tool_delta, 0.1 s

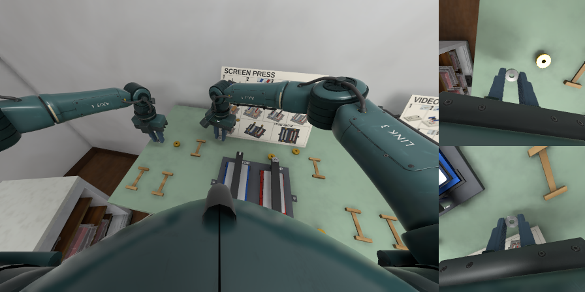R 4 460 437, 0 100 0, -89 0 45, 22. L -260 458 423, 0 100 0, 99 0 -15, 23. Base. Head 0 50. Camera 522, 0 77 64, 100 0 0

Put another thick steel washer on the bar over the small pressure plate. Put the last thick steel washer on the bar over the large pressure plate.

R500500500500500500495 L500500500500500500494 B499497496 E499500
